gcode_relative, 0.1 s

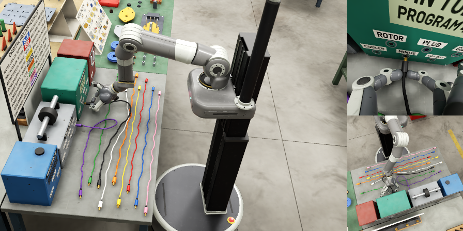R 648 -244 39, 68 -17 -71, -10 -98 14, 9, tips 0 -18 159, 30 126 156, 0 14 161, -30 119 162. Base. Camera 465 1417 1490, -13 -73 -67, -99 8 9

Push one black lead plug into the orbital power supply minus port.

G91 G1 X2.7 Y-0.5 Z0.0 A-0.1 B-0.8 C0.3 S0.3
